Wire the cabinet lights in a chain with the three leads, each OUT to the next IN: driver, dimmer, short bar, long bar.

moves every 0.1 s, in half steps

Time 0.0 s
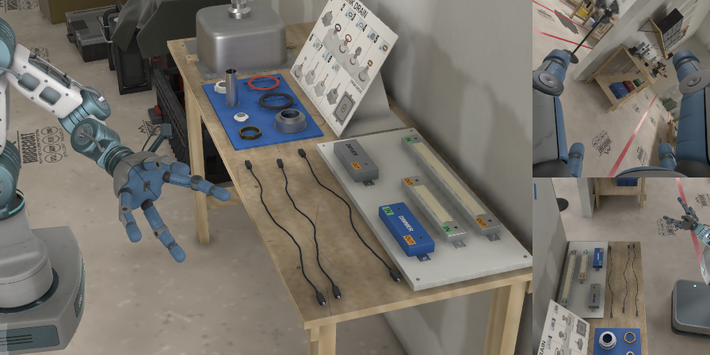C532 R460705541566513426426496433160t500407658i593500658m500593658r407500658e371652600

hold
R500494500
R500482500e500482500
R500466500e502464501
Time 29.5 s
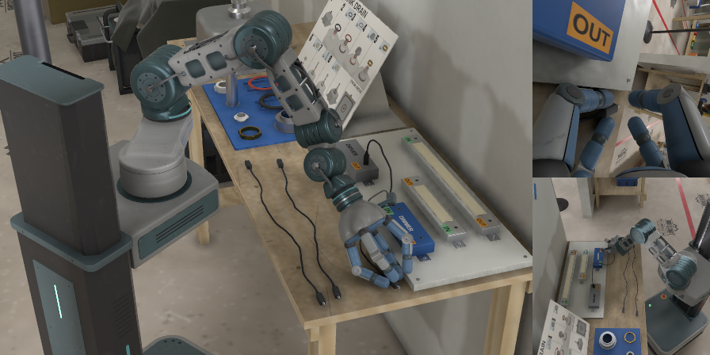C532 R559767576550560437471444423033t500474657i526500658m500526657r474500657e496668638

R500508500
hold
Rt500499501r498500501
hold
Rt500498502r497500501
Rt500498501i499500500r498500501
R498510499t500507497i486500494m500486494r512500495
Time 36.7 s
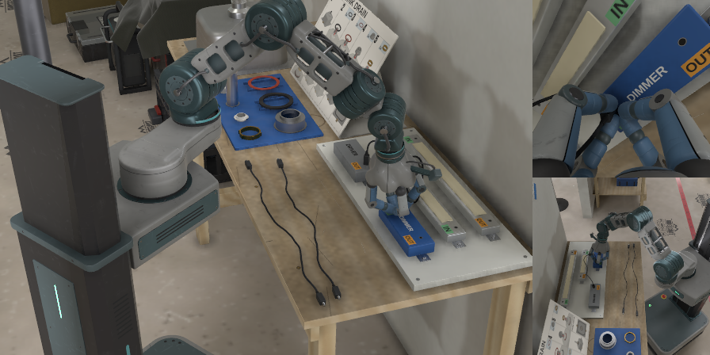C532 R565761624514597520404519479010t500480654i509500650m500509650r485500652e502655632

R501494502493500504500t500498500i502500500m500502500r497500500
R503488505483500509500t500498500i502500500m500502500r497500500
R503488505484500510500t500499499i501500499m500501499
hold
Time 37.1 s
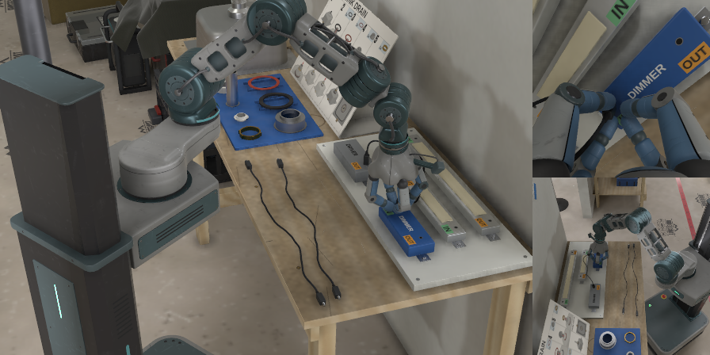C532 R565759624509599512403512478017t500477654i512500651m500513651r481500653e503654636

R501498498498500501500
Rr501500499
R501498502t500495503i509500506m500509506r491500504
Rt500493503i508500507m500508507
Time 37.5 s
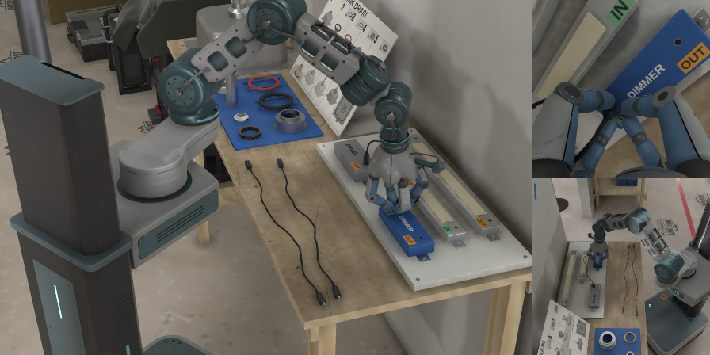C532 R566759624509599511403511478023t500474656i516500653m500517653r477500655e503654637

Rt500494503r492500504
Rt500499501i503500502m500503502r499500501
Rt500516493i480500488m500480488r523500489
Rt500507500i500500501m500499500r504500500
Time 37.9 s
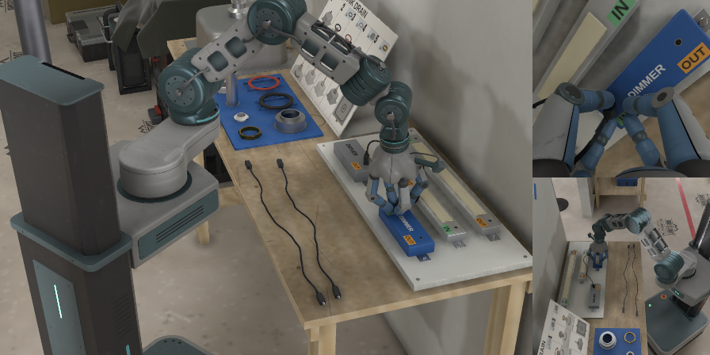C532 R566759624509599511403511478014t500479654i511500652m500512652r483500653e503654637

Rt500501502r500500503
Rt500504498i494500497m500494497r508500496
Rt500519488i470500479m500471480r530500480
Rt500531479i457500463m500457465r543500465
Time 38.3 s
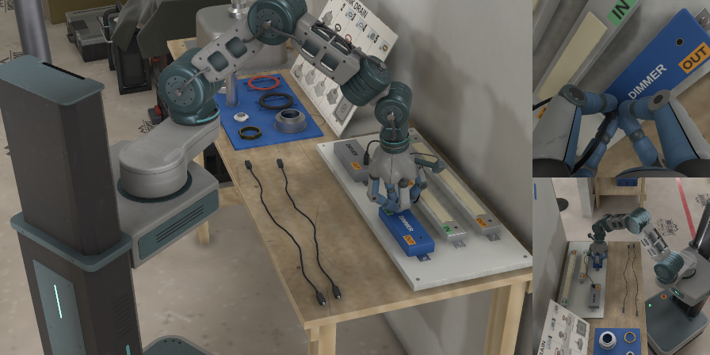C532 R566759624509599511403511478009t500481654i508500652m500509651r485500653e503654637

Rt500528482i463500468m500464469r540500468
Rt500528482i463500467m500464468r539500467
Rt500528481i463500466m500463467r539500467
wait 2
R499500498
R499506498
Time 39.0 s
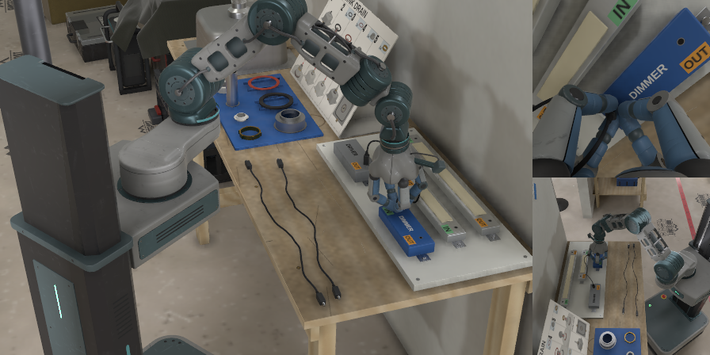C532 R566759625509599511403511478008t500481654i508500652m500508652r486500653e503654637

R499512498
R499518498
R499524496
R499528496t500528481r540500466
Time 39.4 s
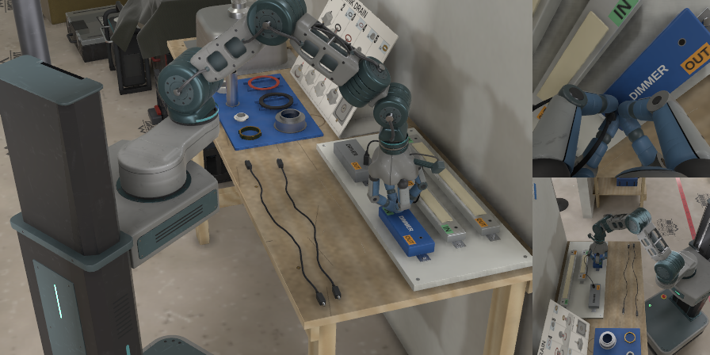C532 R566759625510599511403513477008t500481653i508500652m500508652r486500653e504655636

R499530498
hold
hold
hold
R499520496
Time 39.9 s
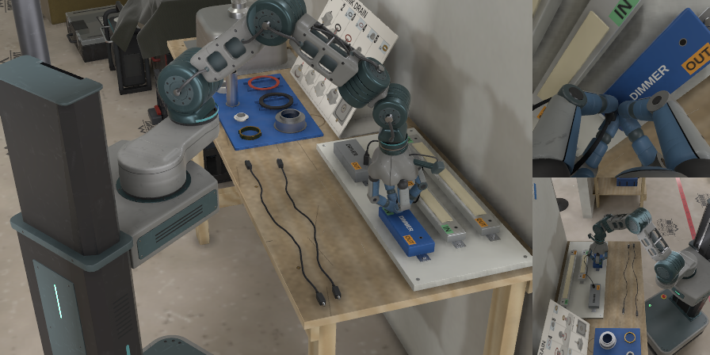C532 R566760625511599512403513477008t500481653i508500652m500508652r486500653e504655636

R497512495
R497504495
R497498495
R499498496
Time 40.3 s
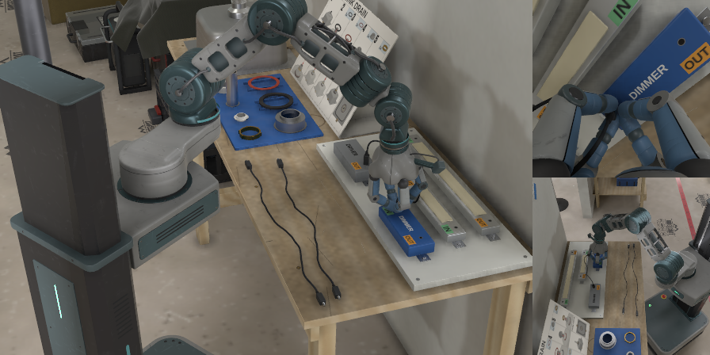C532 R566759625509599511403512478008t500481653i508500652m500508652r486500653e503654636

hold
hold
R499500496t500515492i479500485m500479485r523500485
Rt500501500i499500500m500499500r500500499
Rt500498500i502500500m500502500r498500500
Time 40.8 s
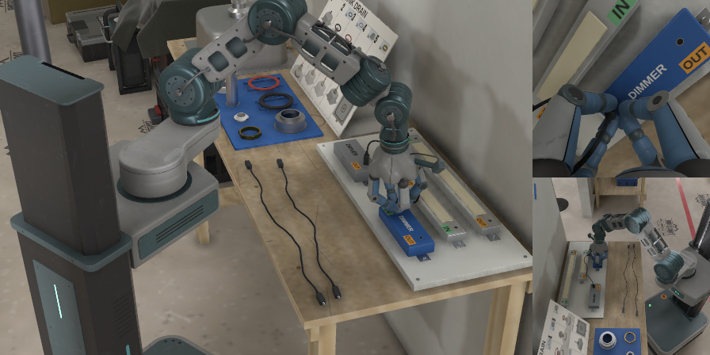C532 R566759624509599511403511478012t500479654i510500654m500510653r484500654e503654637

R499496498t500500499i500500499m500500499r500500499
R499492498t500499499i501500498m500501498r500500499
R497486497t500498499i502500499m500502499r498500499
R493478489
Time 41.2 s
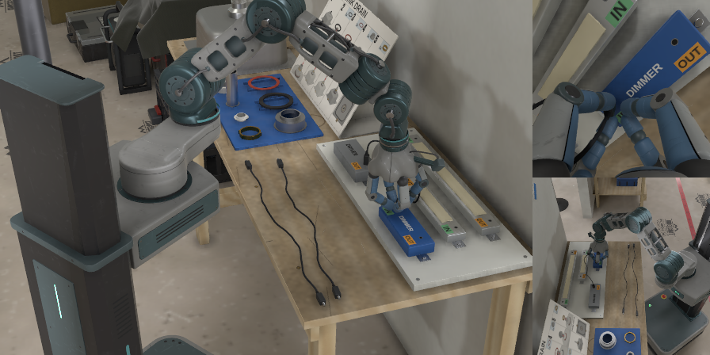C532 R565757623509599511403511478017t500476654i513500653m500513652r481500654e503653637

R486472485t500498500
R477468479t500499501i505500501m500506501r497500501
R468466476t500499502i511500503m500511503r494500502
R463466476t500498503i512500504m500512504r493500503e465482500
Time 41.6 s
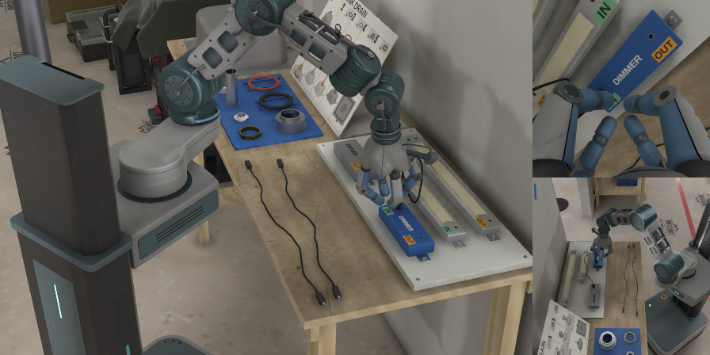C532 R559750619509599511403512478026t500475655i520500655m500520654r477500655e498649636

R465464479t500497502i510500503m500509503r494500503e462484501
R472452483496496501500i506500502m500506502r496500502
R478440483490492499500t500498501i504500501
R475446478482486499500m500502501r498500501
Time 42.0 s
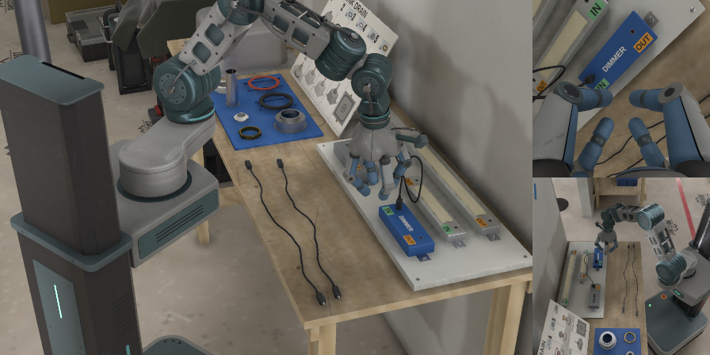C532 R554741615510599508404511475036t500472657i527500657m500527657r473500657e489644638

R470456474475482499500
R465468471471480498500
R464478468471478500500r501500500
R462486466470478502500t500506498i491500497m500491497r510500497
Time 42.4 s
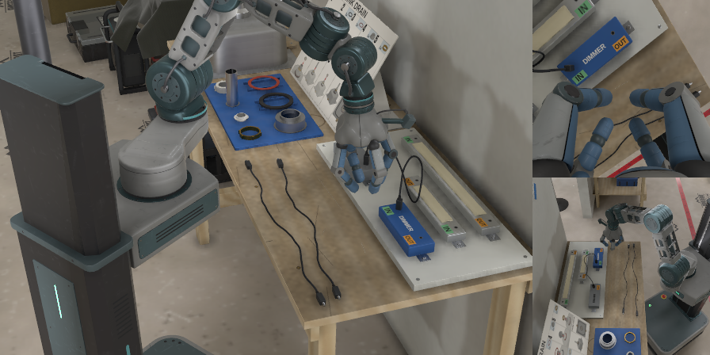C532 R546733608512599488410506457037t500471657i528500657m500528657r472500657e480640644

R463492464470480502500t500503500i498500500m500498500r502500500
R461498463470480503500t500508497i488500495m500488495r512500495
R460502465470480503500t500498501i502500501m500502501r498500501
R463506464469480505500t500498501i504500502r496500501
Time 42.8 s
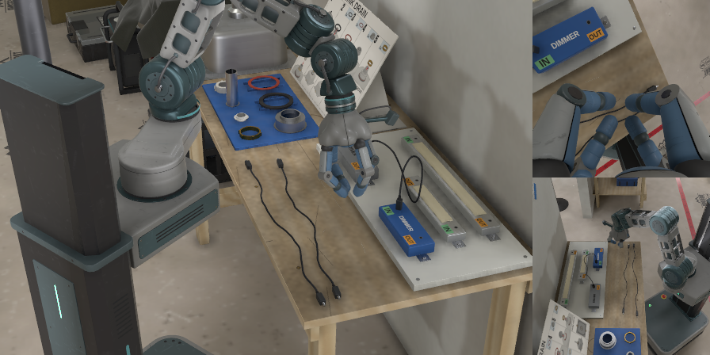C532 R538732599513594469417494444027t500476656i522500655m500522655r479500656e473638649

R461510463469480507500i506500503m500506503
R461516463469480507500
R463522464470482508500
R463528464470482510500
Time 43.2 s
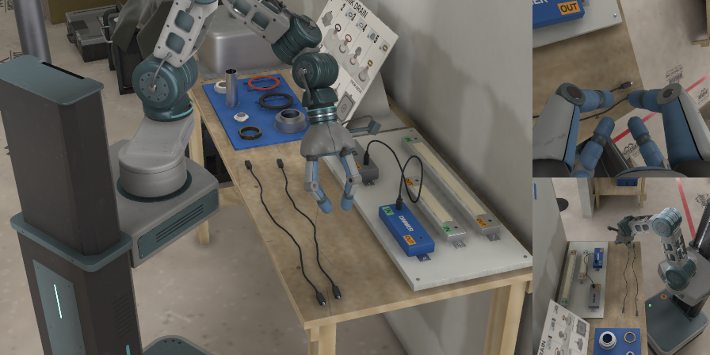C532 R530736591514586451427476436033t500474657i526500657m500526657r474500657e470638650

R463534462470482510500
R463544464470484510500
R465556464470484510500
R472566467474486511500e542546485
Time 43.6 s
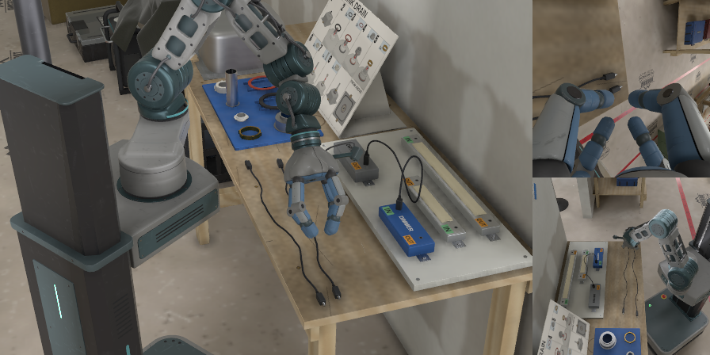C532 R522746582515575435438456435033t500474657i526500657m500526657r474500657e474642649

R481572473481490509500
R489564482488496505500
R495550490
R499528498
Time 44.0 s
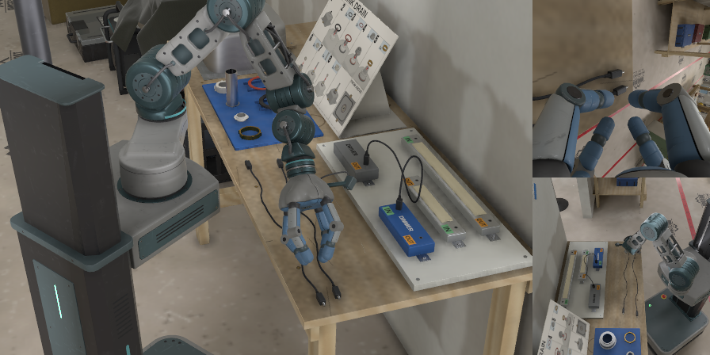C532 R520758579514571431441450437033t500474657i526500657m500526657r474500657e483651646

hold
hold
hold
R514504488498500499500
R527510473494500498500
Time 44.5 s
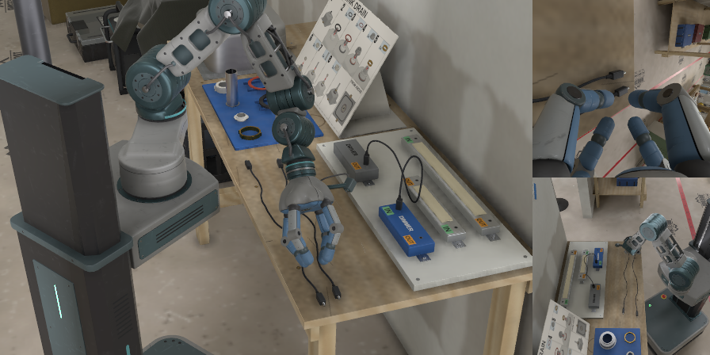C532 R521758578515570430441450437033t500474657i526500657m500526657r474500657e485652645

R536518465487500496500
R538524465480498496500
R530530471484498497500
R521534479490498497500
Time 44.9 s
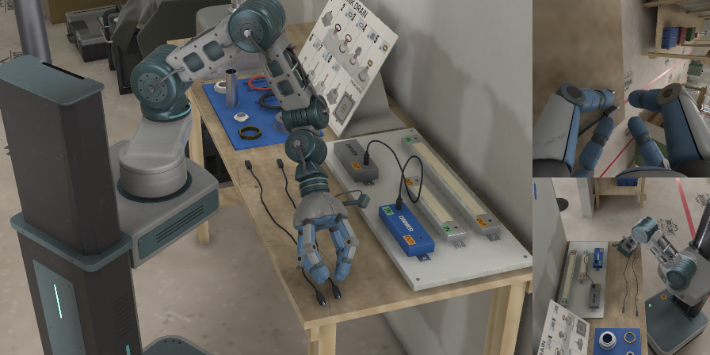C532 R528763571516562423440444442033t500474657i526500657m500526657r474500657e494662642

R512532489
R505524497498500499500
R502514501
Rr499500501
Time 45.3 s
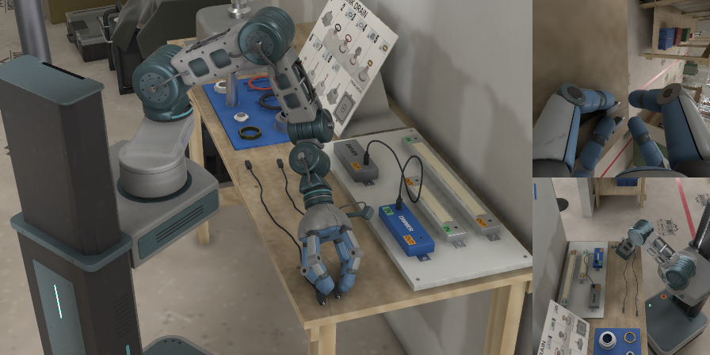C532 R530767569517560422440443444031t500476657i526500657m500526657r475500656e498667641

Rt500498501
Rt500497501
Rt500498501i499500500
R498508499t500507497i486500494m500486494r511500495
R498512501t500516492i472500485m500472485r525500487
Rt500526485i460500472m500460472r538500474
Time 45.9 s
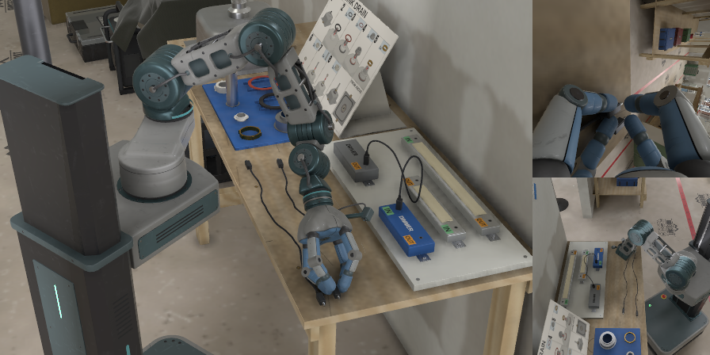C532 R530769569517560422440444443013t500481654i513500652m500513652r482500654e498668641

Rt500528481i464500469m500463469r541500466
Ri469500473m500469473
R500498500i469500473m500469473r540500466
R503482503502500499500t500523486i474500479m500474479r536500473
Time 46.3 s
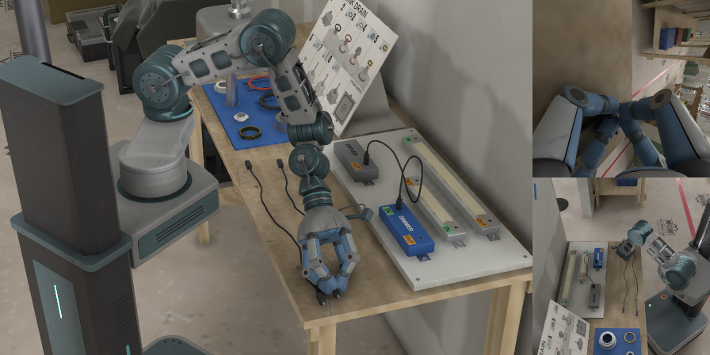C532 R529768569517560422440444443006t500483653i508500649m500508650r484500654e498668641

R507464504506500493500t500518490i480500486m500480486r529500480
R514454510517504484500t500513494i487500492m500486492r522500487
R521452515528506477500t500510495i491500495m500491495r517500490
R528454519537508475500t500512494i488500493m500488493r520500488
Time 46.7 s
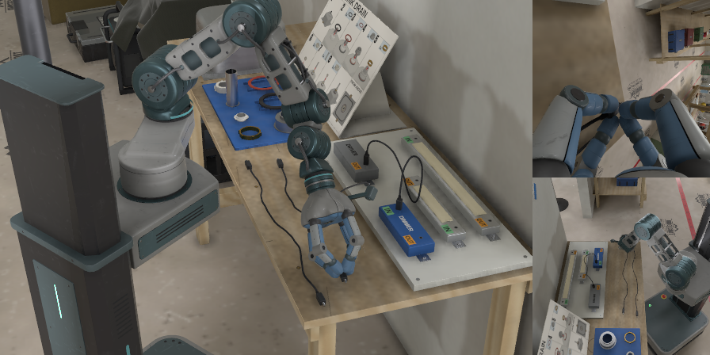C532 R533759572523569431432461438009t500482654i509500651m500510651r483500654e491657641

R534456521542510473500t500516491i483500488m500483488r525500484
R537462524542512473500t500519489i478500484m500478484r530500480
R539466524543514475500t500522486i475500480m500474480r534500475
R540472527544514478500t500525484i471500476m500471476r537500471
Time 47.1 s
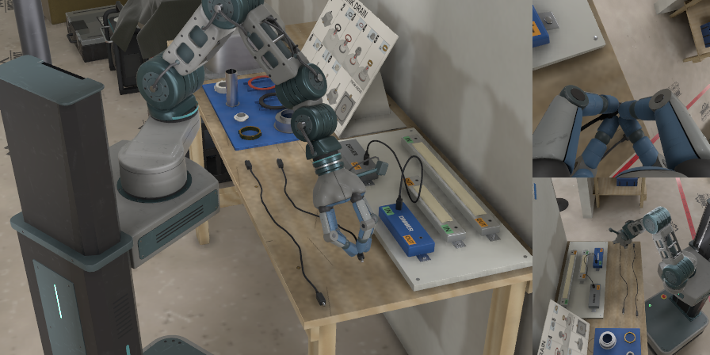C532 R541751578532582452422494438007t500482654i508500650m500509650r484500654e482647639

R541474525546514478500t500528481i468500471m500468471r540500465
R541476525546516480500
R541480525547516483500
R542484527548516485500e504502472
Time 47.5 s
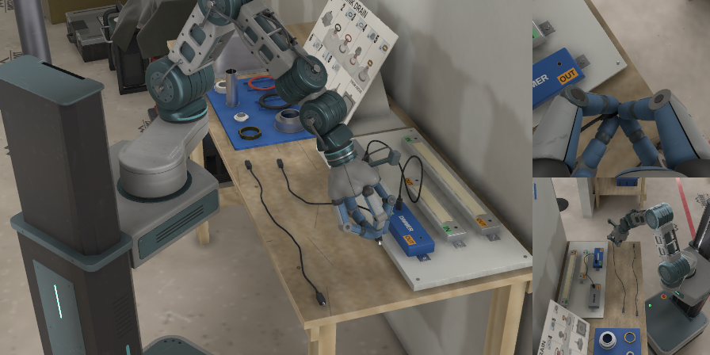C532 R550747584539589476416524451007t500483654i508500650m500508650r484500654e480644635

R541486525548516487500
R541488525549516490500
R541490525548518492500
R541496525549518496500
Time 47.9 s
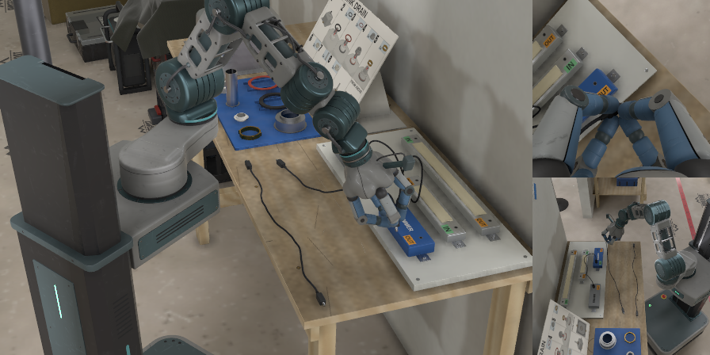C532 R559744591544590502413543474007t500483654i508500650m500508650r484500654e484645628

R540498527549516498500
R541502523551516498500
R537504522550516500500
R534510521547516504500
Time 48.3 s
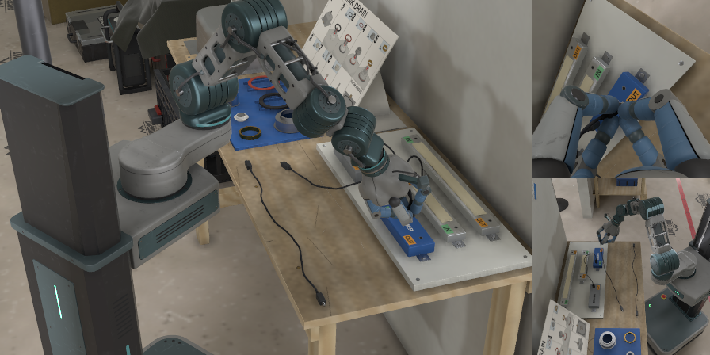C532 R567744597545585528412547501007t500483654i508500650m500508650r484500654e492650616

R530516517543514504500
R521522513534510504500
R513524506522506502500
R507516504510502501500t500526483i471500475m500470474r538500469
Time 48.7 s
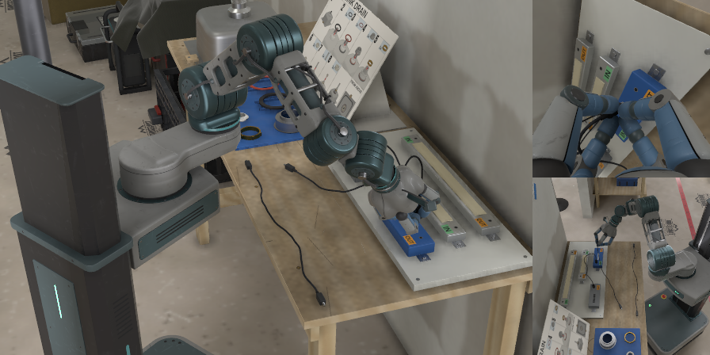C532 R571749599545579542411542516007t500483654i508500650m500508650r484500654e499656605

Rt500521487i477500481m500476481r532500476
Rt500516491i483500488m500482488r526500483
Rt500511495i490500494m500490494r518500490
Rt500510495i491500494m500491494r517500490
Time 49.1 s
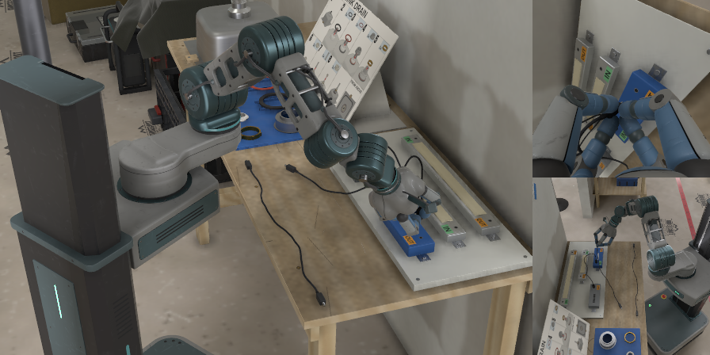C532 R572749600545579542411542516009t500482654i509500651m500510651r483500654e500657605

R501506498t500511495m500490494r518500490
R504518495502500501500
R506526493
R506530495
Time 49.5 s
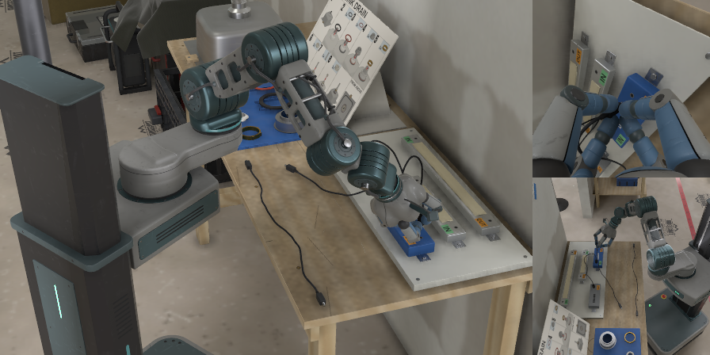C532 R572753599545578543411542516009t500482655i509500651m500510651r483500654e502659603

R503526497
R501522498
R501518498498502501500e502514501
R500514500497500503500
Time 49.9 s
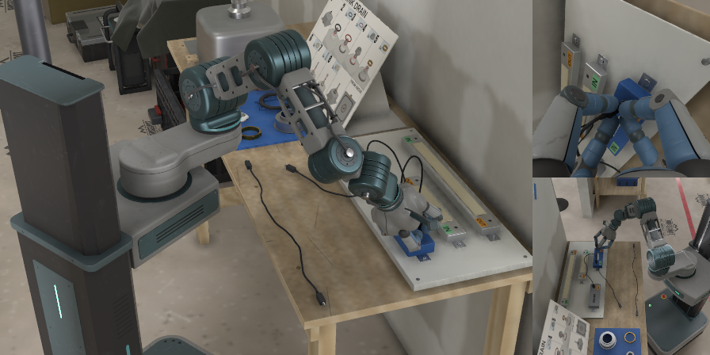C532 R573758598544579542410542516009t500482655i509500651m500510651r483500654e503662601

R499510502493500508500
R500510500484500518500t500513493i488500492m500487492r521500488
R501510502475500528500t500517491i483500488m500482488r525500484
R503508505472498531500t500520488i478500484m500478484r530500479
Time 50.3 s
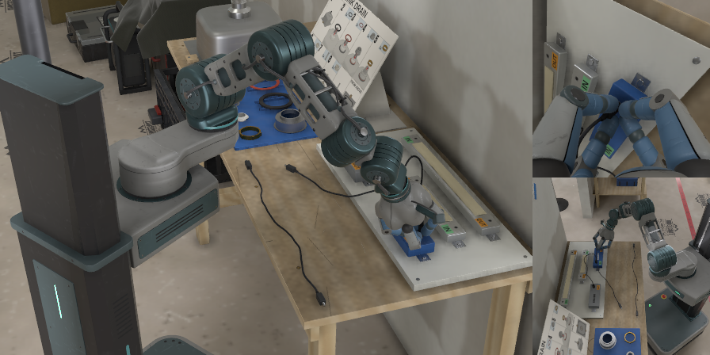C532 R573758598533589532406531511008t500482654i509500651m500509651r483500654e505660607

R501508502474500532500t500523486i475500480m500474480r534500475
R501510504474500532500t500525483i471500475m500471475r537500470
R499512504477500527500t500528481i468500471m500467470r541500465
R499520504487500517500i468500471
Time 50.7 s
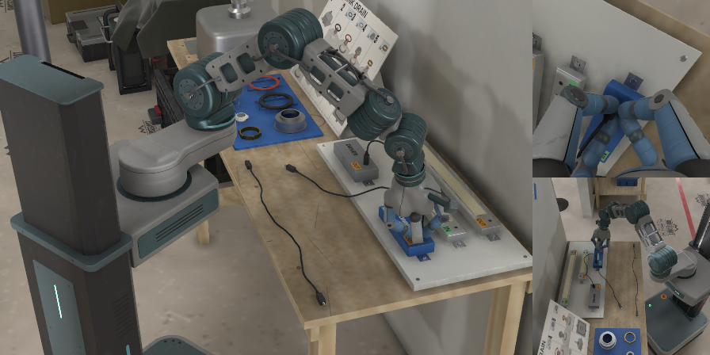C532 R573759598516597517401515507007t500483654i508500650m500508651r484500654e509658617

R498524501
R496528501
R496532501
hold
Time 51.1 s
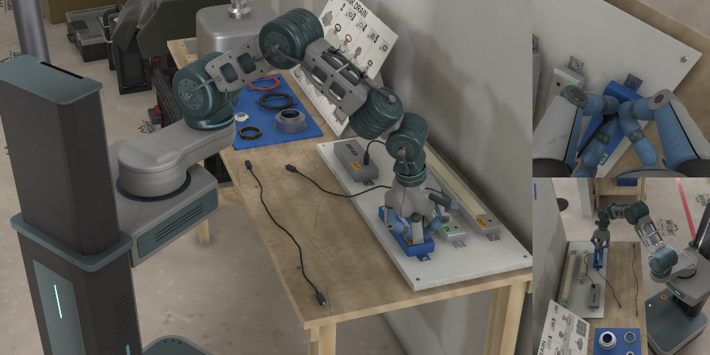C532 R573759598516597516401515506006t500483653i508500650m500508651r484500653e510659617

hold
R496530501498502506500
hold
hold
R496520501
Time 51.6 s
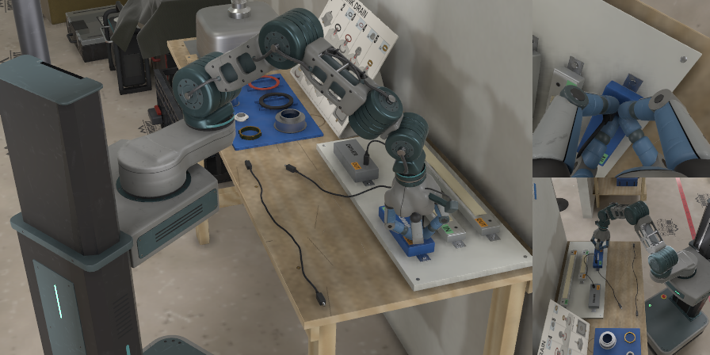C532 R573760598516597516401515506006t500483653i508500650m500508651r484500653e510659618

R496512501
R496504501
R496498501
R496498501
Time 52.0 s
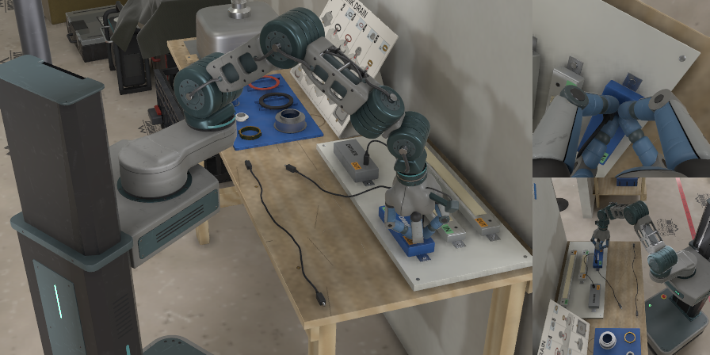C532 R573759598515598516401514507007t500483653i508500650m500508651r484500653e510658618

hold
hold
Rt500525484i471500476m500471475r537500470
R496500499t500513494i488500492m500487491r521500487
Rt500497502i510500504m500510504r498500501
